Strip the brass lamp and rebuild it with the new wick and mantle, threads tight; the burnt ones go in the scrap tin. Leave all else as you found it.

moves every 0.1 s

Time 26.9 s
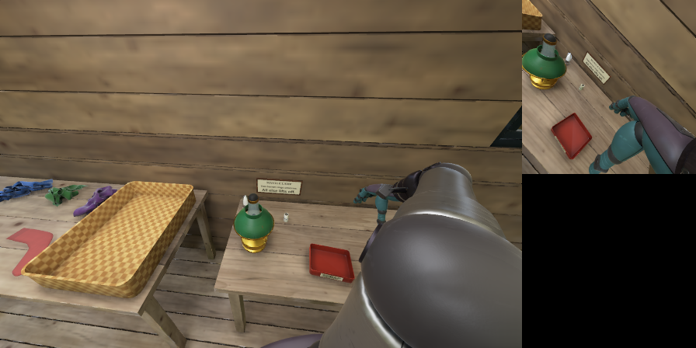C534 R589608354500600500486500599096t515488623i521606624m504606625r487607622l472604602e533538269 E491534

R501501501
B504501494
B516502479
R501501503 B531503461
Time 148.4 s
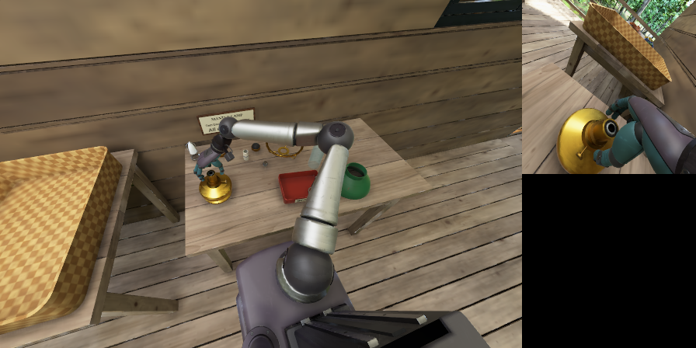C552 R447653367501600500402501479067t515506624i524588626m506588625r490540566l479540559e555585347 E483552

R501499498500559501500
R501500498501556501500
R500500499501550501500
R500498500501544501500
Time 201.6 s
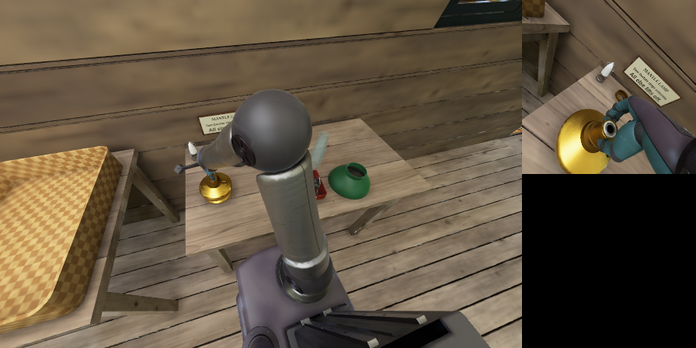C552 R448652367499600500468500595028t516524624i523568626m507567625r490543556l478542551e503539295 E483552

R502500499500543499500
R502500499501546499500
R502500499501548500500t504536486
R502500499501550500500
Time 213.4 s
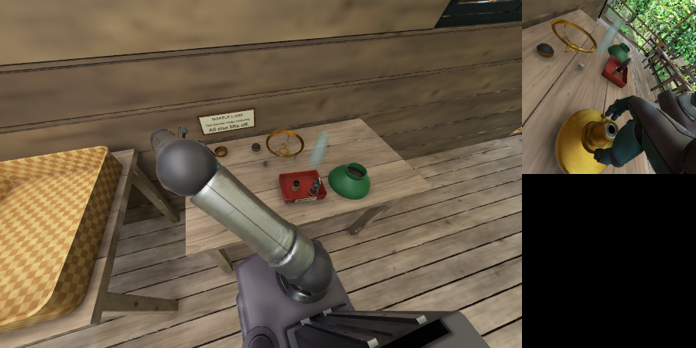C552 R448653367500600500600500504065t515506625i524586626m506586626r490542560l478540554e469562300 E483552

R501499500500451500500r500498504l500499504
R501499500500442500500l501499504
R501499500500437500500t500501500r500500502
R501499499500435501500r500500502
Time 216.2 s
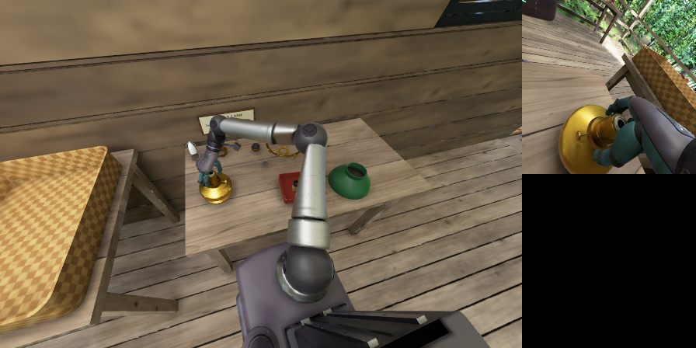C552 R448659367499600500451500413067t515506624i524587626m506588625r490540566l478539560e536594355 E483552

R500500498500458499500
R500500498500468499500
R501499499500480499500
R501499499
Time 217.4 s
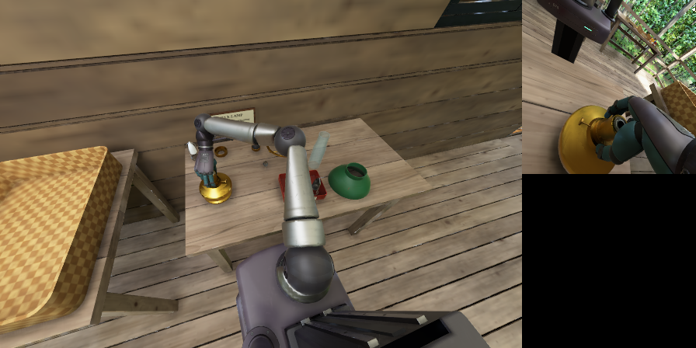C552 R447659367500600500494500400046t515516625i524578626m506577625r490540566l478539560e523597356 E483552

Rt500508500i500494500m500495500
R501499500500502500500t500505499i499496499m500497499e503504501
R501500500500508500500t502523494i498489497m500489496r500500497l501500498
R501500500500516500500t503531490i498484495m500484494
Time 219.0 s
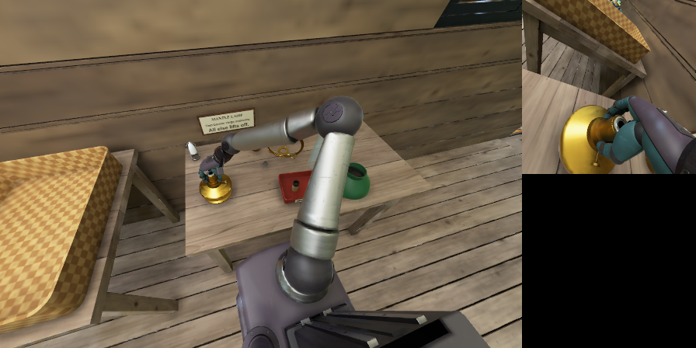C552 R447660367501600499402501520039t516520624i524573625m506574625r490541557l478541551e541560334 E483552

R502502500501544500500i497483496r500502499l500501499
R502502500501536500500t503536487i497482495m500482494
R503502500501531500500t503539485i497480494m500481493e439475452
R503502500501528500500t503540485i498479494m500480493
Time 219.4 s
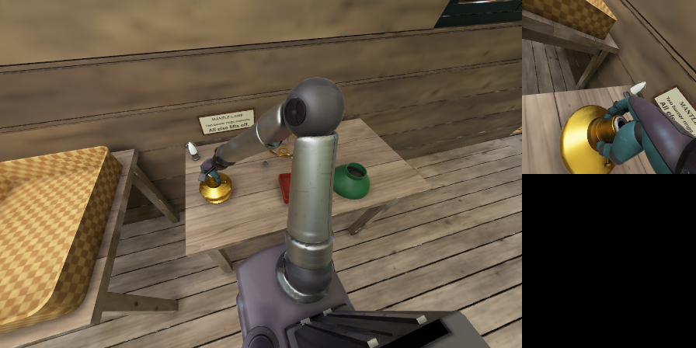C552 R447660367500600500421500561039t516520624i524573625m505574624r490543556l478542551e520545316 E483552

R502503500500527500500
R502503500500526499500
R502503500500526499500
R502503500501528499500e446504455
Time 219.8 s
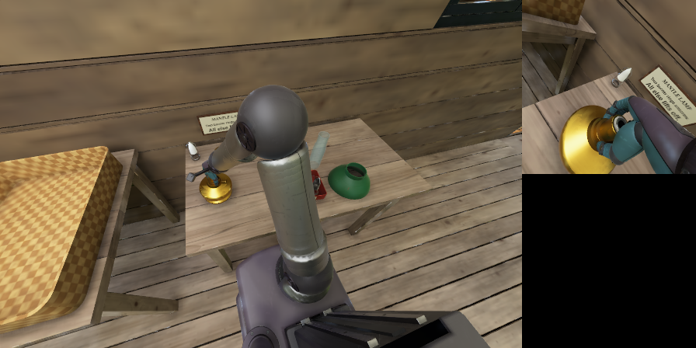C552 R447660367499600499444500583038t516520624i525573625m505574624r490543556l478542551e502542302 E483552

R502503500501530499500t503538486i497480495m500481494
R503503500501533498500
R503502500500539498500
R502502500500543498500t502537487i497481495
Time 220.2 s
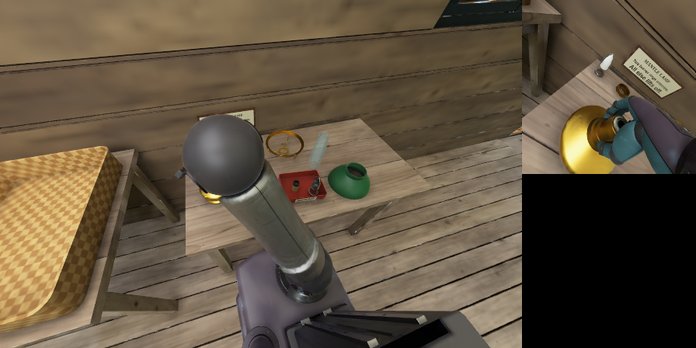C552 R447660367499600499477500597039t515520624i525573625m506574625r490543556l478542551e487544288 E483552

R503502500500547498500
R503502500501547498500
R503502499501545498500t506536488i496483496m499482494
R503502499500539498500t507535489i496484496m499483494
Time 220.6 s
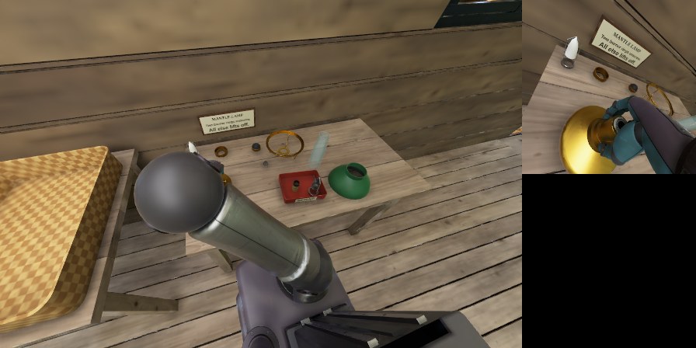C552 R447660368498600500529500596039t511519624i526571625m507574625r490543556l478542551e475551280 E483552

R503503498500531498500t508534489i496485496
R503503498499522497500t513533491i495487497m498484495
Rt516532491i495489497m498485495
R502502498t517531492
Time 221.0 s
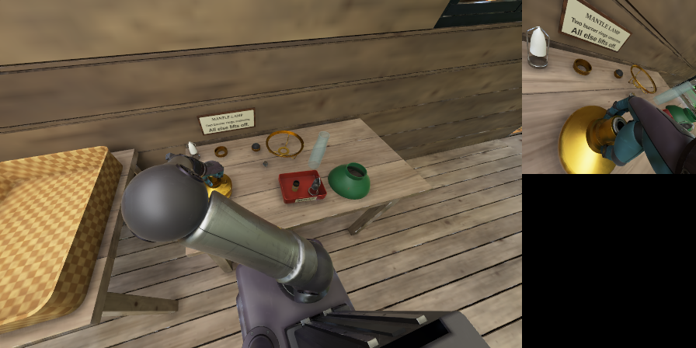C552 R448660367499600500554501584038t508519623i524571625m506572624r490543556l478542550e470555280 E483552

R500502499m500488496
R500502499500502499500t516533490i498486496m500488496
Rt516535489i497485496m500487496
Rt516536488i497484495
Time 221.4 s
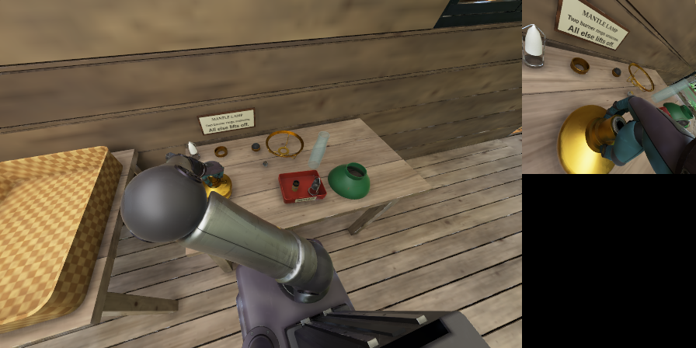C552 R448660367499600500556500583038t509519623i524572625m506571624r490543556l478542550e469556280 E483552

Rt517538487i497482495m499485495
R499502500500507499500
R500502500500514499500t518538487
R499502500500522499500
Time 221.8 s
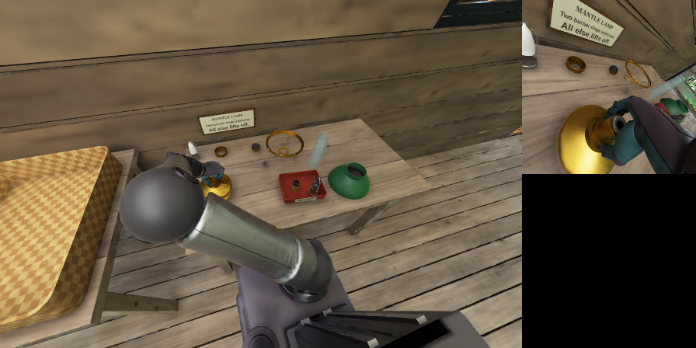C552 R448660367499600500563500578036t508520623i524572625m505570624r490543556l478542550e468557280 E483552

R499501500500526499500t519536488i497483495m500488495
R499501500500525499500t521534489i497484496m500489496
R499501500500521500500t523532490
R499501500500514500500t524531490i496484496m500490497
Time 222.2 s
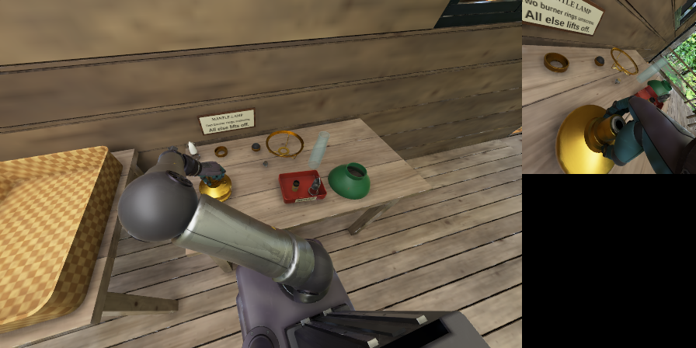C552 R448660367499600501580500560036t507520623i525572625m506570624r490543556l478542550e464561282 E483552

Rt523530491m499491497
Rt523529491
R500501500499503499500t523529492i495484496m499492497
Rt522528492
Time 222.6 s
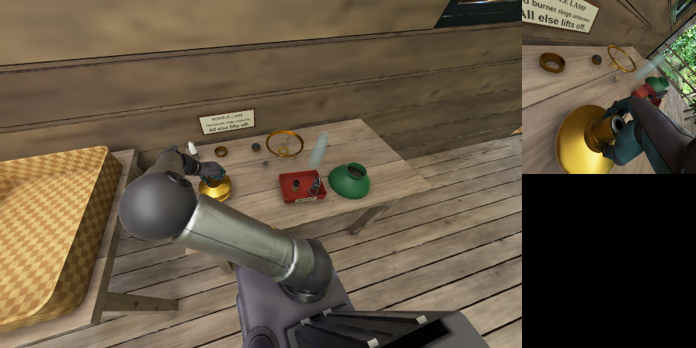C552 R448660367499600501582500557036t507520623i525573625m505569624r490543556l478542550e463562283 E483552

Rm500493498
Rt523529492
Rt510515498i500492499m500497500
Rt494499500i502501500m500503501
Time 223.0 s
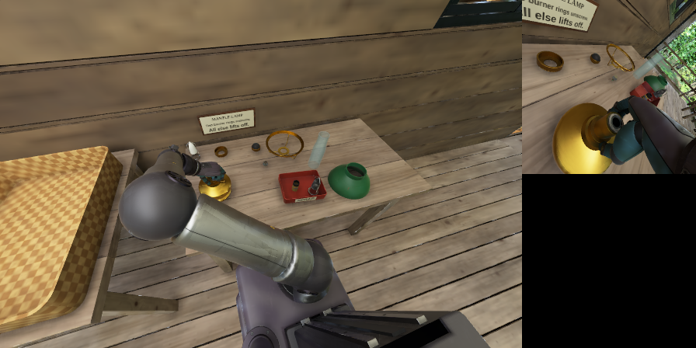C552 R448660367500600500583500556034t512521624i522573625m505566623r490543556l478542550e463562283 E483552

R499501503500500500500t494496499i502502500m500506501
Rt496495499i502504500m500508500
R500501499500499499500t501489500i501510500m500513501r500499502l500499501
R501500498500499499500t505486501i500515500m501515501r500500504l500499503
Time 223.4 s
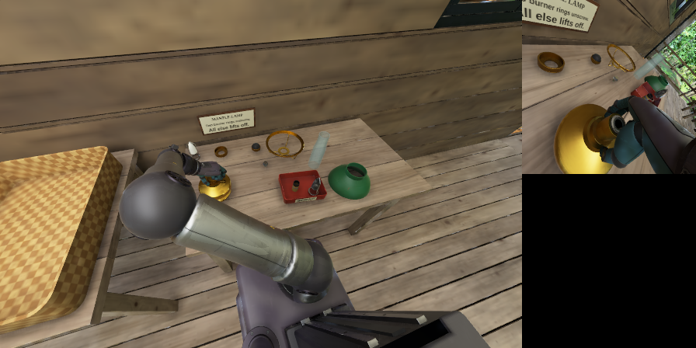C552 R448661367500600500583500556053t508511623i524581625m505578625r490543557l478541551e463562283 E483552

R501496498t506491501i500509500m501512501r500499504l501498506
R501490499500499500500t505497501r500497504l500500504
R501480499m501502500r500497504l500500502
R501470499t502501500r500499505l500500502
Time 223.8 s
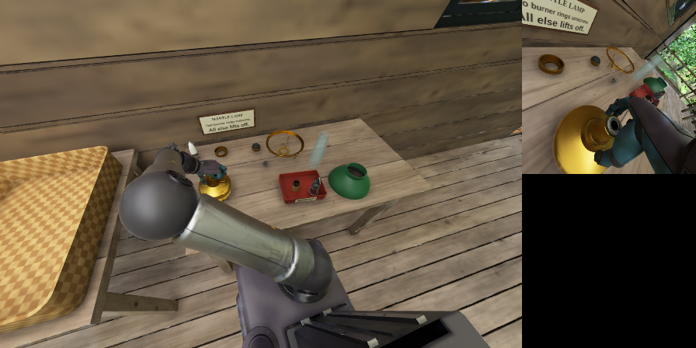C552 R448657367500600500582500557067t514506624i524588625m506587625r490540563l478540556e464561282 E483552

R501462499
R501457499r500500502
R507457503r500500501l501500502
R516459509
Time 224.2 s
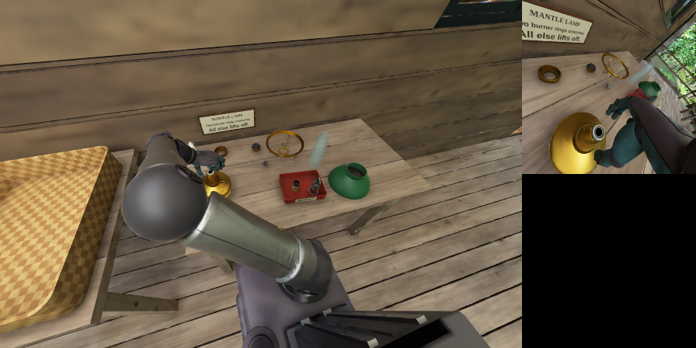C552 R449643368500600500582500557066t515506624i524588625m506587625r490540566l478540558e469556280 E483552

R529465519499499499500
R544472529498499499500l500499501
R557479536498499499500
R563486540498499499500
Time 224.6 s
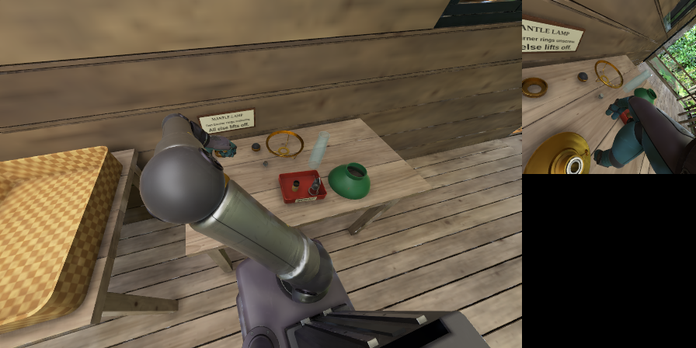C552 R463634377501600498581500558066t515506624i524588625m506587625r490540566l478539560e476550284 E483552

R565492542498498498500
R566498543498498498500
R566501543498498498500
R566504542
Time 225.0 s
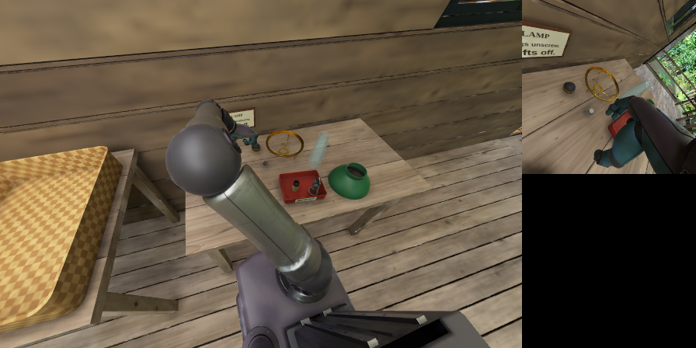C552 R485633392503600495580500560066t515506624i524588625m506587625r490540566l478539560e481549293 E483552

R566507542499498498500
R566509542498498498500
R566512542498498498500
R565514542498499498500
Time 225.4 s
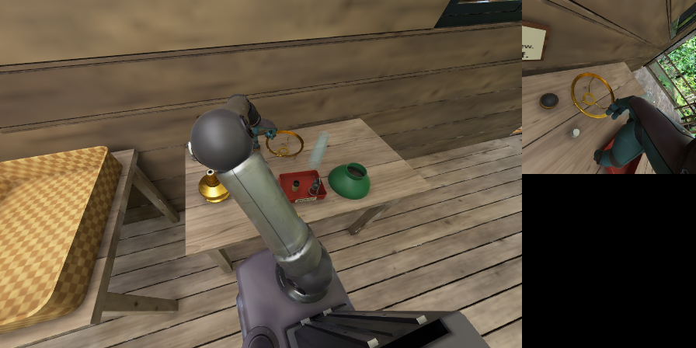C552 R507637406506600493579500562066t515506624i524588625m506587625r490540566l478539560e485552306 E483552

R565517541499499498500
R564520541499498498500
R563525540499498499500
R561530539498498499500
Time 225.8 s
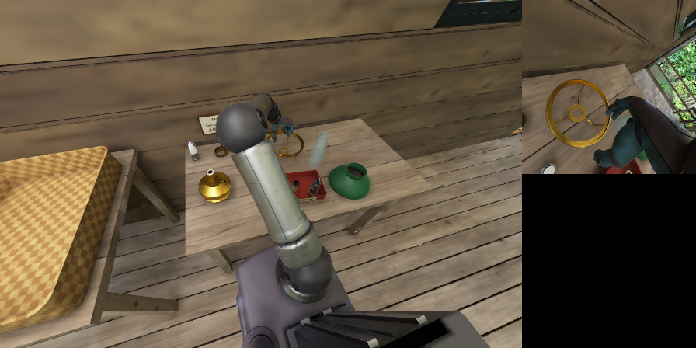C552 R528644419508599491578500563066t515506624i524588625m506587625r490540566l478539560e491558321 E483552

R553536534
R542541526499499499500
R528540517
R515534508
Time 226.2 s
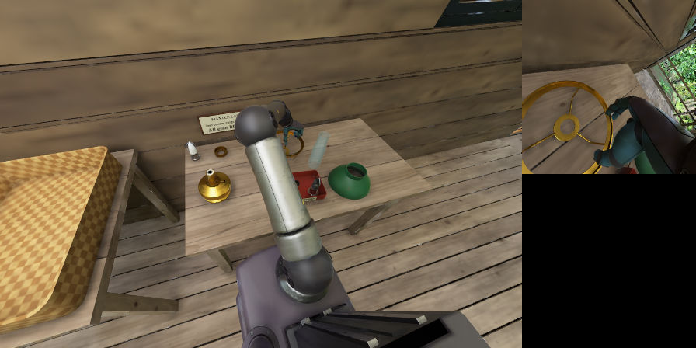C552 R542657428509599489577500564066t515506624i524588625m506587625r490540566l478539560e497567335 E483552

R506524503
hold
hold
hold
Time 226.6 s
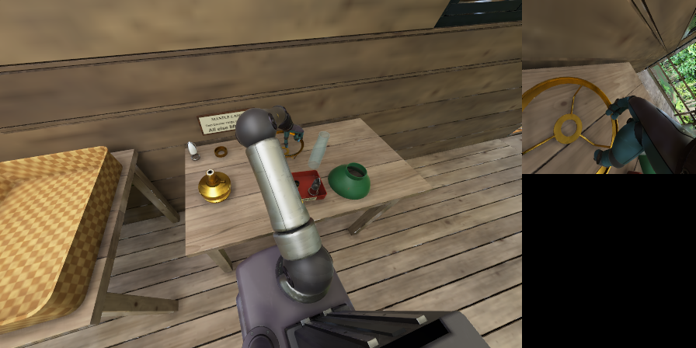C552 R542662429509599489577500564066t515506624i524588625m506587625r490540566l478539560e497571337 E483552

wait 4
Rt500499500i499501500
Rt500495501i497506501m499489498
Rt501489500i495512500m499466480
Rt501485499i494514498m499461462
